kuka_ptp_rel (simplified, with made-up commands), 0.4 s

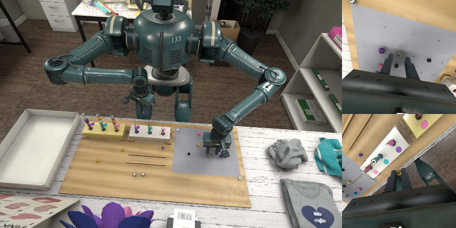R joints 92 31 -97 131 -94 84 129, 295 -72 935, 1 0 -100, -49 -87 0, 14. L joints 77 56 -93 104 -100 79 50, 441 261 856, 0 0 -100, 0 -100 0, 32. Torso joints 395. Base. Camera 886 74 1647, -64 -2 -77, -6 100 3

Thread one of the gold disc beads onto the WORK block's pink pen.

R: PTP_REL {A1 3.87, A2 -13.42, A3 6.05, A4 -17.79, A5 7.94, A6 4.50, A7 -18.36}
R: GRIP(9.3)
L: PTP_REL {A1 0.06, A2 0.00, A3 0.00, A4 0.06, A5 0.02, A6 0.05, A7 0.05}
